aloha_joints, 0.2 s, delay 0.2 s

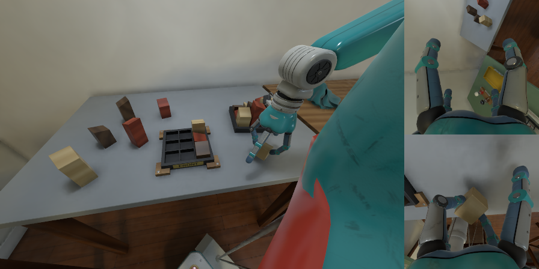R joints -8 82 -39 135 52 -60 -126, 190 -377 58, 1 10 -100, -100 3 -1, 36, tips 0 -24 122, 86 0 117, 0 25 122, -86 0 117. L joints -13 42 62 139 -73 94 -132, 264 404 393, 65 -55 -52, -75 -55 -36, 126, tips 0 73 123, 73 0 123, 0 -73 123, -73 0 123. Torso joints 514. Base. Head -46 43. Camera 133 -59 353, 51 -52 -68, -72 -70 0
[-0.227, 0.730, 1.080, 2.435, -1.278, 1.648, -2.308, 1.00, 0.000, 0.073, 0.123, 0.073, 0.000, 0.123, 0.000, -0.073, 0.123, -0.073, 0.000, 0.123, -0.134, 1.439, -0.681, 2.350, 0.901, -1.044, -2.191, 0.28, 0.000, -0.024, 0.122, 0.086, 0.000, 0.117, 0.000, 0.025, 0.122, -0.086, 0.000, 0.117, 0.514, 0.000, 0.000, 0.000, -0.799, 0.749]

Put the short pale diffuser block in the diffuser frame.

[-0.227, 0.730, 1.080, 2.435, -1.278, 1.648, -2.308, 1.00, 0.000, 0.073, 0.123, 0.073, 0.000, 0.123, 0.000, -0.073, 0.123, -0.073, 0.000, 0.123, -0.072, 1.321, -0.564, 2.397, 0.870, -1.285, -1.695, 0.16, 0.000, -0.002, 0.111, 0.079, 0.000, 0.120, 0.000, -0.006, 0.105, -0.079, 0.000, 0.120, 0.514, 0.000, 0.000, 0.000, -0.799, 0.749]
